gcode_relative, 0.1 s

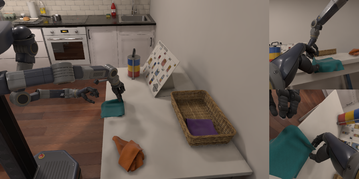R 613 108 880, 29 -32 -90, 1 94 -33, 29, tips 15 25 124, 23 69 125, 6 69 125, -10 40 66, -22 40 59. L 450 124 876, 73 -57 -37, -53 -14 -83, 35, tips 15 -22 124, 24 -72 125, 6 -72 125, -10 -41 66, -21 -39 60. Base. Camera 630 -875 1604, 7 83 -55, 100 -8 0

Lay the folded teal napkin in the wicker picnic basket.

T1 G91 G1 X0.1 Y-0.5 Z4.2 A0.7 B0.0 C-0.3 S34.5
T1 M100 (thumb) -0.1 -1.0 0.0
T1 M100 (index) 0.0 1.2 0.2
T1 M100 (middle) 0.0 1.7 0.2
T1 M100 (little) 0.8 -1.2 1.7
